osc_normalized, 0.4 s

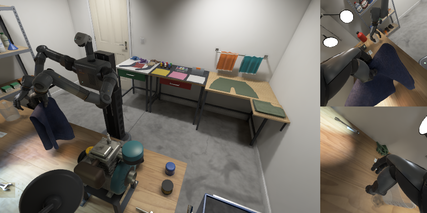R 508 -329 184, -1 -1 -100, 100 -8 -1, 51, tips 17 13 123, 27 80 125, 6 80 124, -16 80 121. L 566 78 363, 0 1 -100, -6 100 1, 0, tips 17 -45 120, 25 -61 125, 6 -62 125, -13 -55 121. Base. Camera 1014 1048 956, -76 -30 -57, -40 91 6

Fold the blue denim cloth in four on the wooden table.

[0.000, 0.000, 0.000, 0.000, 0.000, 0.000, -0.05, 0.000, 0.000, 0.000, 0.000, 0.000, 0.000, 0.000, 0.000, 0.000, 0.000, 0.000, 0.000, 0.000, 0.000, 0.000, 0.000, 0.000, 0.000, 1.00, 0.000, 0.000, 0.000, 0.000, 0.000, 0.000, 0.000, 0.000, 0.000, 0.000, 0.000, 0.000, 0.000, 0.000, 0.000]
